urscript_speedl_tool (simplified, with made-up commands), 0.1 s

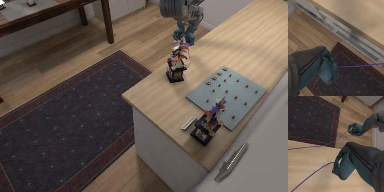R 318 736 998, 29 82 -49, -21 55 81, 0, tips 18 39 106, 20 49 107, 7 45 63, -11 43 56. L 244 834 1211, -61 72 -33, -65 -69 -31, 0, tips 17 -39 105, 20 -48 107, 7 -45 63, -10 -43 56. Base. Camera 1612, 1 79 62, 100 -1 0

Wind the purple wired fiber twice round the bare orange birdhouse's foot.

right: speedl(in_tool([-0.019, 0.002, 0.024, 0.17, -0.12, 0.16]), a=5)
right: rq_move(255)
right: set_thumb([0.000, 0.000, 0.000])
right: set_index([0.000, 0.000, 0.000])
right: set_middle([0.000, 0.000, 0.000])
right: set_ring([0.000, 0.000, 0.000])
left: speedl(in_tool([0.001, -0.004, 0.001, 0.09, 0.00, 0.00]), a=5)
left: rq_move(255)
left: set_thumb([0.000, 0.000, 0.000])
left: set_index([0.000, 0.000, 0.000])
left: set_middle([0.000, 0.000, 0.000])
left: set_ring([0.000, 0.000, 0.000])
set_base([0.000, 0.000, 0.00])
